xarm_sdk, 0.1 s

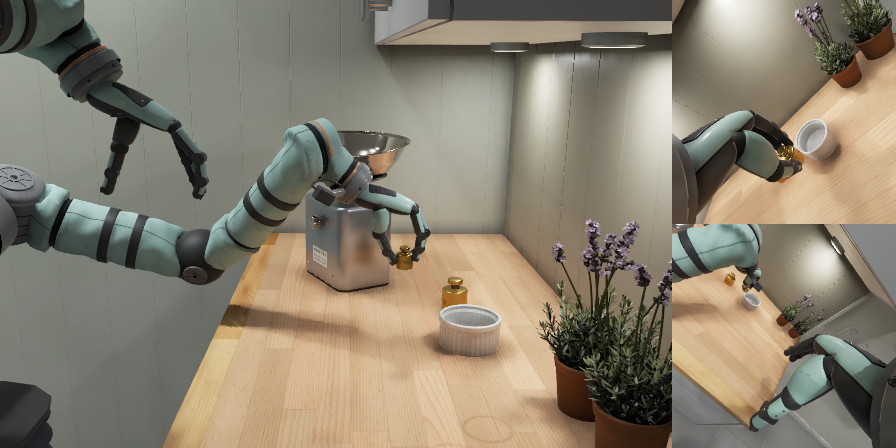R 406 -49 277, -1 0 -100, 100 0 -1, 81, tips 13 -10 103, 18 89 104, 3 90 105. L 701 169 136, 20 1 -98, -98 -7 -20, 18, tips 13 -24 104, 18 -54 105, 3 -54 105. Camera 613 -750 413, -1 97 -24, 100 1 0
right.set_servo_cartesian([406.3, -48.9, 277.3, -179.4, 0.0, 90.1])
right.set_gripper_position(850)
right.move_thumb(12.6, -10.3, 103.3)
right.move_index(17.8, 89.0, 104.3)
right.move_middle(3.4, 89.6, 105.3)
left.set_servo_cartesian([700.8, 168.6, 135.7, -168.3, 0.0, -86.0])
left.set_gripper_position(185)
left.move_thumb(12.8, -23.5, 104.5)
left.move_index(17.6, -53.7, 105.3)
left.move_middle(3.0, -53.6, 105.3)

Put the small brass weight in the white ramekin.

right.set_servo_cartesian([404.8, -48.9, 261.8, -179.3, 0.1, 90.1])
left.set_servo_cartesian([699.4, 168.7, 120.8, -168.4, 0.1, -86.0])
left.set_gripper_position(27)
left.move_thumb(13.9, -40.2, 99.3)
left.move_index(17.2, -43.9, 102.2)
left.move_middle(4.0, -48.8, 104.0)
